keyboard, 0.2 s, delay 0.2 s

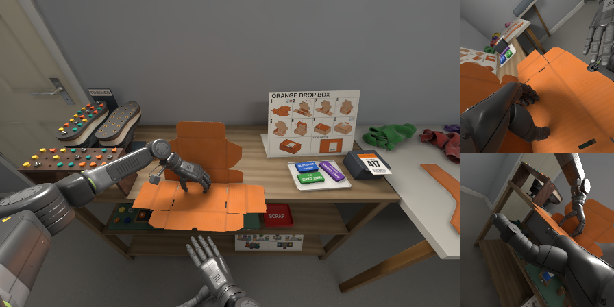R -79 677 155, -24 92 32, -55 -40 73, 96, tips 120 32 42, 26 143 97, 4 155 101, -18 144 98, -39 125 83. L -139 592 417, 0 100 1, -100 0 4, 59, tips 15 -9 125, 21 -83 125, 4 -83 125, -12 -85 121, -26 -83 111. Base. Head 0 42. Camera 1409, 0 69 73, 100 0 0

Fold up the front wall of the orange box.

R> f1 L> thumb 1 0 0
